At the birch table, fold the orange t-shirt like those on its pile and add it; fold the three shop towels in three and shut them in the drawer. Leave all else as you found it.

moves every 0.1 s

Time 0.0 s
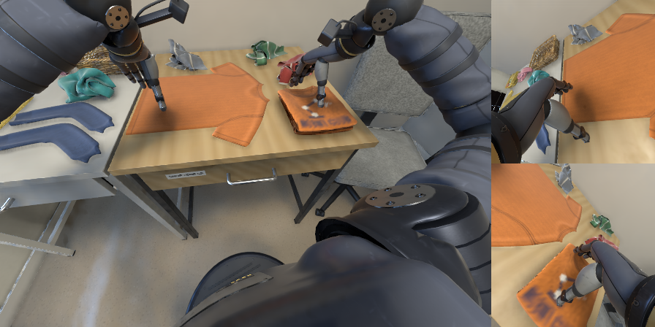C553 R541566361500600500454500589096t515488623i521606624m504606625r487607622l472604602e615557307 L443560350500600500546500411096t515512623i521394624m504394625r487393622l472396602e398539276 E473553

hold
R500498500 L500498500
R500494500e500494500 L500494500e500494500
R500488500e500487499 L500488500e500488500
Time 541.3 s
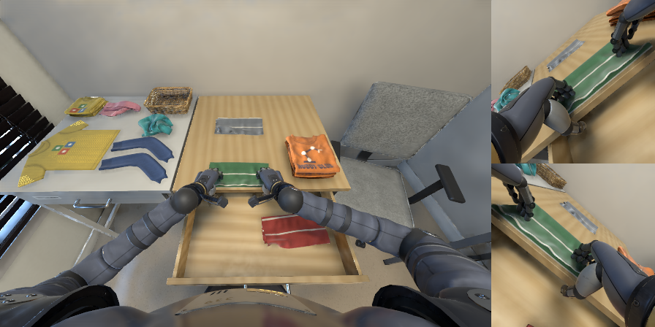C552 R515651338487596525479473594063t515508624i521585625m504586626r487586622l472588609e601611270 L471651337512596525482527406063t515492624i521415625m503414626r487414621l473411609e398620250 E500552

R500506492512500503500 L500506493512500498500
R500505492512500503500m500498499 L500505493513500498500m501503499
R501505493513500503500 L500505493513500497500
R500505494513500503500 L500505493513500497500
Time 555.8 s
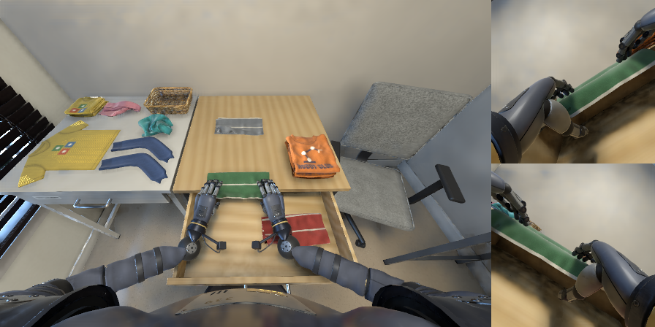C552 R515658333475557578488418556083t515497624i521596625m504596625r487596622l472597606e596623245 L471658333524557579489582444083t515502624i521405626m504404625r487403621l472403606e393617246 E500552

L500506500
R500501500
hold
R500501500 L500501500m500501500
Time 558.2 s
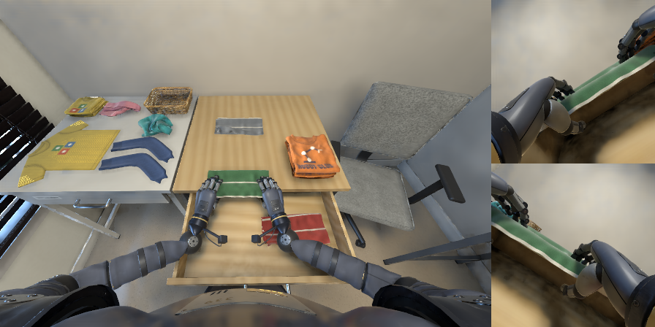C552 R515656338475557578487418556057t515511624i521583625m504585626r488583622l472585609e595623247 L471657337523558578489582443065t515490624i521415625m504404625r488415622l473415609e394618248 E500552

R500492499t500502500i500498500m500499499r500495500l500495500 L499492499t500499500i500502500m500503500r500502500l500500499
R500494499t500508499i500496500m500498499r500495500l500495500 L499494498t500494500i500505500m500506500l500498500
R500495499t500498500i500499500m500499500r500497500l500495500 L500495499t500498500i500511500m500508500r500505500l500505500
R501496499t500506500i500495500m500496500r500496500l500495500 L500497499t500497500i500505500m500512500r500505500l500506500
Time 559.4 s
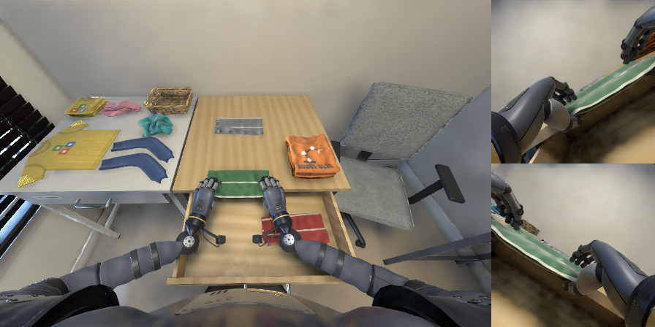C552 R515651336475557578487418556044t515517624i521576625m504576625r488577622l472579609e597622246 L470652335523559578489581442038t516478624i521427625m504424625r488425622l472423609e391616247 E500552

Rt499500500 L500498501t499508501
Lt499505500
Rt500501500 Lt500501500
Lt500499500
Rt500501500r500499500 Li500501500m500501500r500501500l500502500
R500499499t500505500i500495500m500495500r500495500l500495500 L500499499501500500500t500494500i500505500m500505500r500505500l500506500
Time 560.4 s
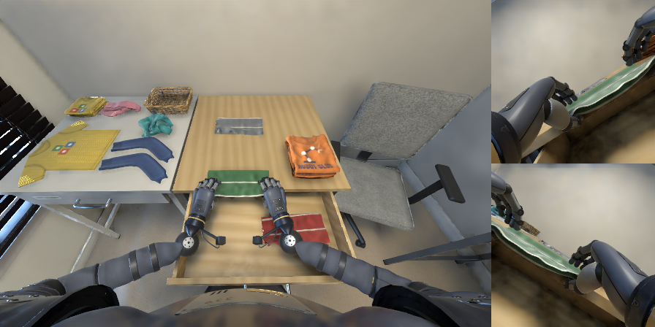C552 R515649335475557578487418556031t515523624i521569625m504570625r488568622l473571609e598622244 L471650334523557579489582444030t515477625i521432625m504432625r488432622l472430609e391615246 E500552

R501497497t500504500i500495500m500496500r500494500l500495500 L500497497t500495500i500505500m500505500r500506500l500505500
R501498497t500505500i500495500m500496500r500494500l500495500 L499497497t500495500i500505500m500505500r500506500l500505500
R501498498t500505500i500495500m500496500r500494500l500495500 L499498497t500495500i500505500m500505500r500506500l500505500
R500497498t500505500i500495500m500496500r500494500l500495500 L500498497t500495500i500505500m500505500r500506500l500505500
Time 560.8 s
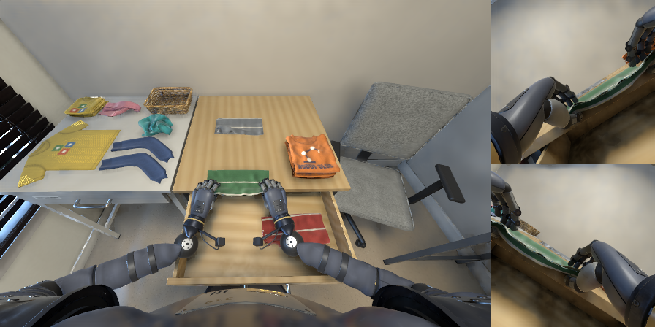C552 R516648334475557578487418556020t515529625i521563625m504565625r488561622l472565609e599621244 L470649333523557579489582444018t515471625i521438625m504438626r488439622l472437609e390615245 E500552

R500498498t500505500i500495500m500496500r500494500l500494500 L500498497t500495500i500505500m500505500r500506500l500505500
R501499498t500505500i500495500m499496500r500494500l500494500 Lt500495500i500505500m500505500r500506500l500505500
R501499498t500505500i500495500m499496500r500494500l500494500 L500499498t500495500i500505500m500506500r500506500l501505500
R500499498t500505500i500495500m500495500r500494500l500494500 L500499498t500494500i500505500m500506500r500506499l501505500
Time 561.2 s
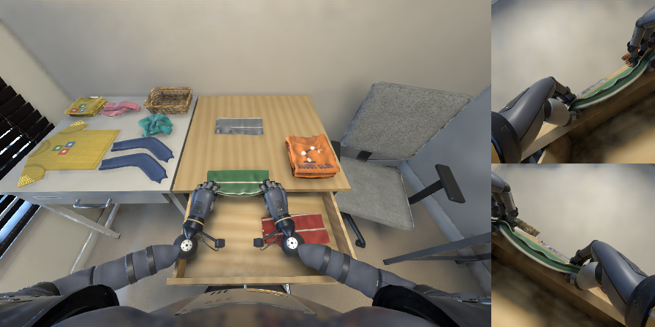C552 R516648333475557578487418556009t515534625i521557626m504560625r487553622l472558609e599621243 L470648332523557579489582444006t516465625i521444626m504444626r488447622l472443609e389615244 E500552

R500499498t500505500i500495500m500495500r500494499l500494500 Lt499494500i500506500m500506500r500506499l500505500
Rt500505500i500495500m500495500r500494499l501494500 L500499499t499494500i500506500m500506500r500505500l500505500
R500500499t500505500i500494500m500495500l501494500 Lt500493499i500507499m500506499l500505500
Rt499506500i500493499m500495500 Lt500492499m500504499l500504500
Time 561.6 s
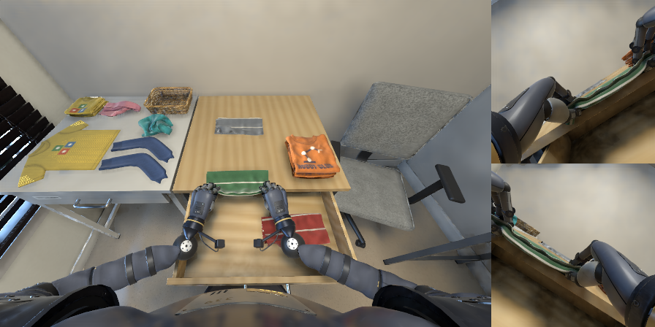C552 R516648332475557578487418556000t515538625i522553626m504554625r487547621l472550610e599621243 L470648332523557579489582444001t515465626i522447626m504449627r488452622l472449609e389614244 E500552

Rt499508499m500495500 Lt501486496i499509497m500504498
Rt500504499i499496499m500494500 Lt502477492i499512495m501507496
Rt500506498i499496499m500498499 Lt502472489i498515494m501508495
Rt501514496i499491497m501497498
Rt502523492i499487495m501495497
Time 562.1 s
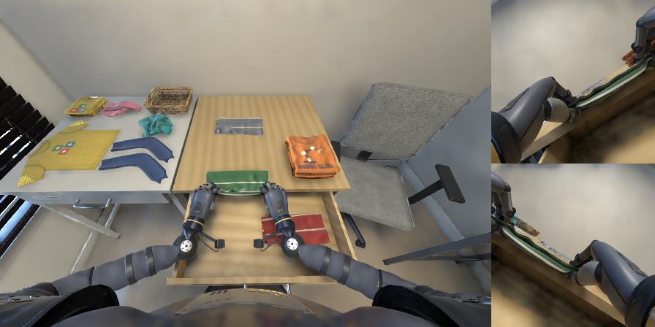C552 R516648332475557578487418556000t515538626i522552626m504552626r487547621l473549610e599621243 L470648332523557579489582444000t515463626i521447626m504449626r488452622l472451609e389614244 E500552

Rt502527490i498485494m501494497
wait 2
Rm500493496
hold
R500499500499500500500 L499499500
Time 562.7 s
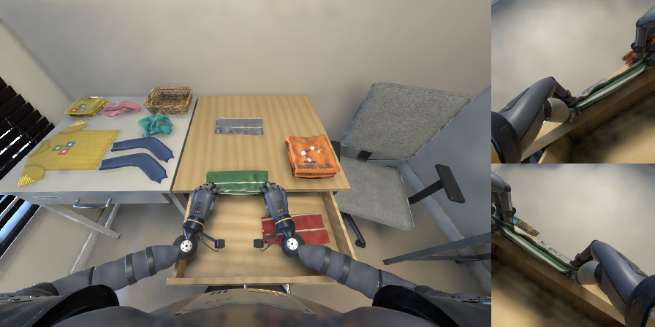C552 R516648332475558578487418556000t515540626i521552626m503551626r487547621l473549610e599621243 L470648332523557579489582444000t515463626i520447626m504449626r488452622l472451609e389614244 E500552

R500496500498501500500 L499496500498500500500
R501492500496501500500 L500492500496500501500
R501488501494500499500 L500488500494500501500
R500485501493500498500 L500485500492499502500
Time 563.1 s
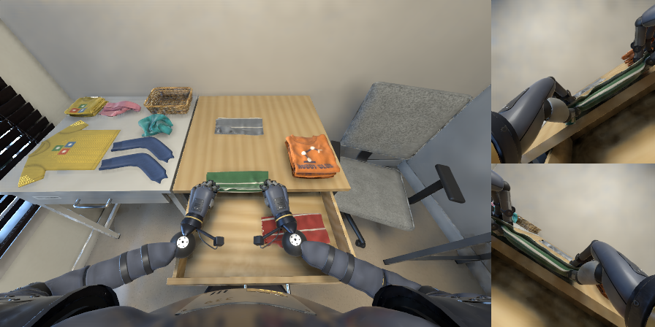C552 R516644332476563574487423562000t515540626i521552626m503551626r487547621l473549610e600620243 L470644332522563575488577438000t515463626i520447626m504449626r488453622l472451609e388613244 E500552

R499485501492500498500 L499485500491499502500
R499486500491499498500 L499486500491499502500
R498485499491499498500e507493515 L498486500491499502500e493492510
R497485499491499498500 L497486499492499502500e493491512
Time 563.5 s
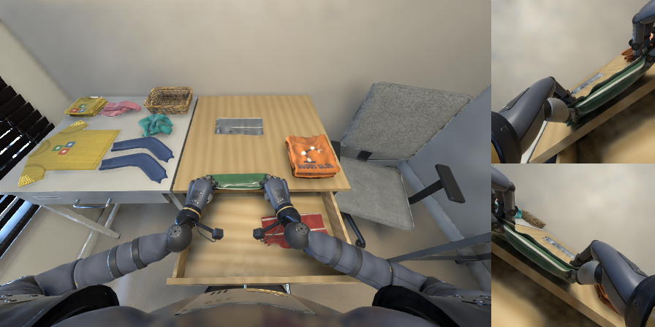C552 R515637332478573564484432572000t515540626i521552626m503551626r487547621l473549610e603618247 L469638331518573565487568428000t515463626i520447626m504449626r488453622l472451609e385610247 E500552

R497489500493499498500 L498488499493499502500e495493509
R498492499495500499500 L498492499495499502500
L499496499
hold
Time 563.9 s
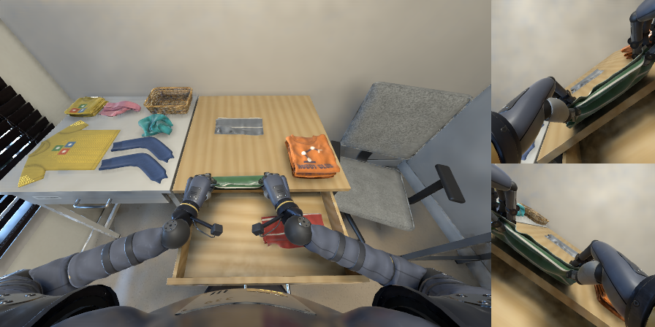C552 R514635331478577559483437576000t515540626i521552626m503551626r487547621l473549610e603617251 L469635331516577561486563424000t515463626i520447626m504449626r488453622l472451609e383608250 E500552

hold
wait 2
R499498498499499499500 L500498498499500500500
R498495496498499499500 L499495496498499501500
R497493493497499499500 L497493493497498501500
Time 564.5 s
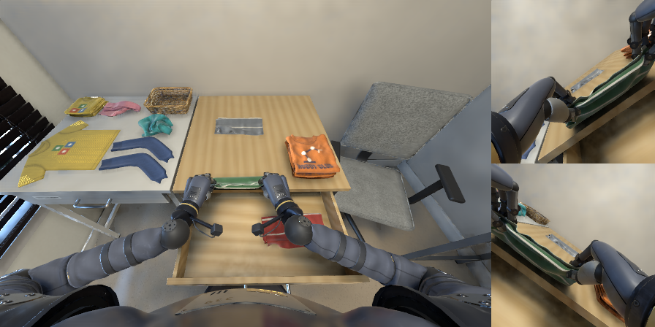C552 R514634330478579558482438577000t515540626i521552626m503551626r487547621l473549610e603617251 L469634330515578560486562423000t515463626i520447626m504448626r488453622l472451609e383608250 E500552

R496493491496498499500 L497493491496497501500
R496495489496498498500 L496495489496497501500
R496497488497498498500 L496497488496497502500
R495499488497498499500 L496498488496498502500
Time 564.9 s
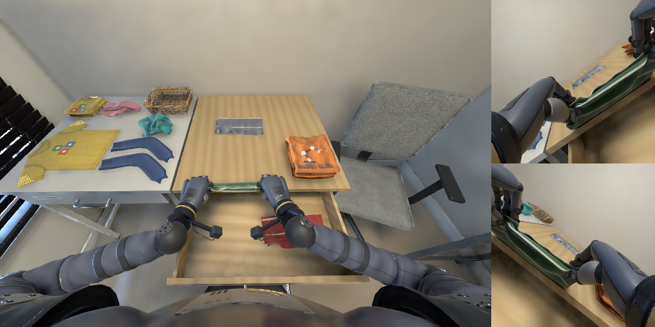C552 R512632326479582553478443579000t515540626i521552626m503551626r487547621l473549610e604616252 L467632325511582556489557419000t515463626i520447626m504448626r488453622l472451609e382607249 E500552

R495500488497498499500 L496499488497498501500
R495500488497498499500 L495501488497497501500
R495501489497498500500 L495501488497497501500
R495504490496498500500 L495504490496497502500
